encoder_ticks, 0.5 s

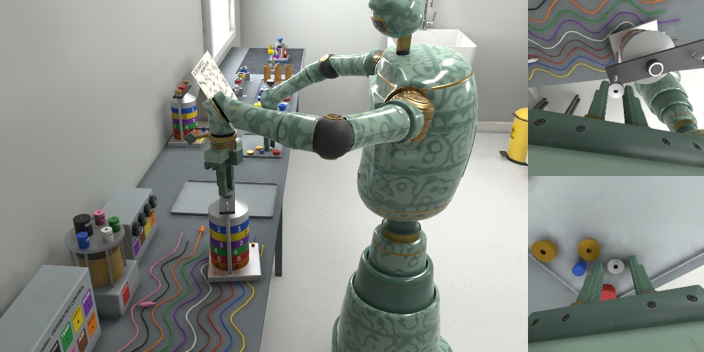R joints 80 53 -114 51 125 -65 35, 492 -526 18, 1 1 -100, -39 -92 -1, 38. L joints 109 56 -101 89 134 -112 49, 504 361 286, -2 2 -100, -34 -94 -1, 22. Torso joints 370. Base. Camera 263 1529 920, 11 -89 -45, -99 -12 -1
2954,2655,751,2628,3474,1311,2443,38,3285,2686,901,3057,3569,770,2602,22,370,0,0,2048

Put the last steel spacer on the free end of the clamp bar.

2954,2656,748,2637,3463,1322,2450,5,3284,2686,901,3056,3569,771,2602,0,370,0,0,2048
